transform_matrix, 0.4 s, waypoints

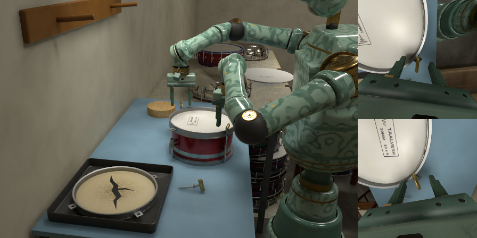R 557 -96 157, -2 0 -100, 98 18 -2, 60. L 365 106 159, -1 -1 -100, -94 35 1, 60. Base. Camera 393 1237 649, 12 -91 -39, -99 -14 2
right matrix: -0.175 0.984 -0.020 0.557 0.985 0.175 -0.002 -0.096 0.001 -0.021 -1.000 0.157; gripper: 0.060
left matrix: -0.351 -0.937 -0.009 0.365 -0.936 0.351 -0.010 0.106 0.013 0.005 -1.000 0.159; gripper: 0.060
base: 0.000 0.000 0.000

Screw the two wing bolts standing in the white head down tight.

right matrix: -0.872 0.489 -0.021 0.557 0.489 0.872 -0.002 -0.095 0.017 -0.012 -1.000 0.158; gripper: 0.075
left matrix: 0.493 -0.870 -0.013 0.365 -0.870 -0.493 -0.013 0.107 0.005 0.017 -1.000 0.159; gripper: 0.075
